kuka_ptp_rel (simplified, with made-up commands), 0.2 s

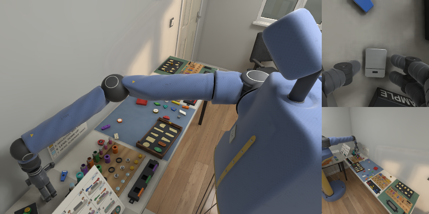R joints 85 1 -119 49 -64 15 -7, 955 31 860, 0 0 -100, -86 51 0, 46, tips 0 -35 176, 15 33 178, -15 34 178. Torso joints 844. Base. Camera 383 504 1901, 6 -77 -63, -99 -14 7

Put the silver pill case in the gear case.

PTP_REL {A1 -0.71, A2 -0.24, A3 -0.22, A4 -0.77, A5 0.44, A6 -0.11, A7 -0.30}
GRIP(42.1)
SET_thumb({thumb_x 0.0, thumb_y 4.0, thumb_z 0.1})
SET_index({index_x 0.0, index_y -3.9, index_z -0.1})
SET_middle({middle_x 0.0, middle_y -3.1, middle_z 0.1})
